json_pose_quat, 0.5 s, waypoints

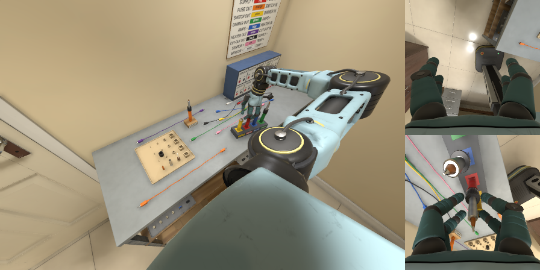R 255 -649 133, 6 7 -100, -73 69 0, 27, tips 19 -22 131, 19 22 131, -19 20 130, -19 -20 131. L 391 268 327, 0 0 -100, 0 -100 0, 112, tips 19 66 131, 19 -66 131, -19 -66 131, -19 66 131. Base. Head -52 50. Camera 100 -62 619, 40 -51 -76, -78 -62 0
{"right": {"position": [0.255, -0.649, 0.133], "rotation": [0.043, -0.396, 0.917, 0.020], "gripper": 0.027, "thumb": [0.019, -0.022, 0.131], "index": [0.019, 0.022, 0.131], "middle": [-0.019, 0.020, 0.130], "ring": [-0.019, -0.020, 0.131]}, "left": {"position": [0.391, 0.268, 0.327], "rotation": [0.000, -1.000, 0.000, 0.001], "gripper": 0.112, "thumb": [0.019, 0.066, 0.131], "index": [0.019, -0.066, 0.131], "middle": [-0.019, -0.066, 0.131], "ring": [-0.019, 0.066, 0.131]}, "base": [0.000, 0.000, 0.000], "head": [-0.901, 0.864]}

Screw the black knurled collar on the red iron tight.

{"right": {"position": [0.237, -0.644, 0.134], "rotation": [0.028, -0.804, 0.592, 0.040], "gripper": 0.028, "middle": [-0.019, 0.023, 0.131], "ring": [-0.019, -0.021, 0.131]}, "left": {"position": [0.391, 0.268, 0.328]}, "head": [-0.899, 0.865]}
